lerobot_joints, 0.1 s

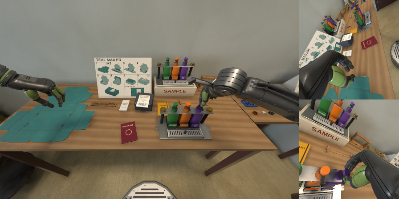R joints 86 60 -74 125 56 -99 81, 462 -263 188, 4 -4 -100, 92 -38 5, 17, tips 13 29 124, 23 60 125, 6 60 125, -10 43 56, -22 42 51. L joints 97 85 -76 96 121 -85 -47, 399 399 237, 0 0 -100, -47 88 -1, 14, tips 15 -32 124, 23 -61 126, 7 -61 125, -10 -40 66, -21 -39 59. Torso joints 364. Base. Head 0 43. Camera 104 1 538, 73 0 -68, 0 -100 0
{"right_j1.pos": 86.4, "right_j2.pos": 59.9, "right_j3.pos": -73.8, "right_j4.pos": 125.5, "right_j5.pos": 55.6, "right_j6.pos": -98.9, "right_j7.pos": 80.6, "right_grip.pos": 17, "right_thumb_x.pos": 13.2, "right_thumb_y.pos": 28.8, "right_thumb_z.pos": 124.4, "right_index_x.pos": 23.1, "right_index_y.pos": 60.3, "right_index_z.pos": 125.0, "right_middle_x.pos": 5.7, "right_middle_y.pos": 60.4, "right_middle_z.pos": 124.9, "right_ring_x.pos": -10.2, "right_ring_y.pos": 42.8, "right_ring_z.pos": 56.2, "right_little_x.pos": -21.8, "right_little_y.pos": 41.8, "right_little_z.pos": 50.7, "left_j1.pos": 96.6, "left_j2.pos": 84.6, "left_j3.pos": -76.4, "left_j4.pos": 95.6, "left_j5.pos": 120.6, "left_j6.pos": -84.7, "left_j7.pos": -46.7, "left_grip.pos": 14, "left_thumb_x.pos": 14.8, "left_thumb_y.pos": -32.2, "left_thumb_z.pos": 124.2, "left_index_x.pos": 23.5, "left_index_y.pos": -61.4, "left_index_z.pos": 125.6, "left_middle_x.pos": 6.5, "left_middle_y.pos": -60.8, "left_middle_z.pos": 125.1, "left_ring_x.pos": -9.7, "left_ring_y.pos": -40.0, "left_ring_z.pos": 65.9, "left_little_x.pos": -21.3, "left_little_y.pos": -38.7, "left_little_z.pos": 59.3, "t1.pos": 363.5, "forward.pos": 0.0, "left.pos": 0.0, "turn_left.pos": 0.0, "pan.pos": 0.0, "tilt.pos": 42.9}

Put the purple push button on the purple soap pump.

{"right_j1.pos": 85.9, "right_j2.pos": 60.1, "right_j3.pos": -74.0, "right_j4.pos": 125.6, "right_j5.pos": 55.1, "right_j6.pos": -98.5, "right_j7.pos": 80.8, "right_grip.pos": 2, "right_thumb_x.pos": 15.7, "right_thumb_y.pos": 43.8, "right_thumb_z.pos": 120.4, "right_index_x.pos": 22.4, "right_index_y.pos": 53.9, "right_index_z.pos": 123.3, "right_middle_x.pos": 5.5, "right_middle_y.pos": 54.9, "right_middle_z.pos": 122.5, "right_ring_x.pos": -10.6, "right_ring_y.pos": 42.3, "right_ring_z.pos": 55.9, "right_little_x.pos": -21.4, "right_little_y.pos": 41.7, "right_little_z.pos": 50.7, "left_j1.pos": 96.6, "left_j2.pos": 84.6, "left_j3.pos": -76.4, "left_j4.pos": 95.6, "left_j5.pos": 120.6, "left_j6.pos": -84.7, "left_j7.pos": -46.7, "left_grip.pos": 14, "left_thumb_x.pos": 14.8, "left_thumb_y.pos": -32.4, "left_thumb_z.pos": 124.1, "left_index_x.pos": 23.3, "left_index_y.pos": -62.0, "left_index_z.pos": 125.3, "left_middle_x.pos": 6.5, "left_middle_y.pos": -61.3, "left_middle_z.pos": 124.4, "left_ring_x.pos": -9.7, "left_ring_y.pos": -40.0, "left_ring_z.pos": 66.0, "left_little_x.pos": -21.0, "left_little_y.pos": -38.6, "left_little_z.pos": 59.2, "t1.pos": 363.6, "forward.pos": 0.0, "left.pos": 0.0, "turn_left.pos": 0.0, "pan.pos": 0.1, "tilt.pos": 42.9}
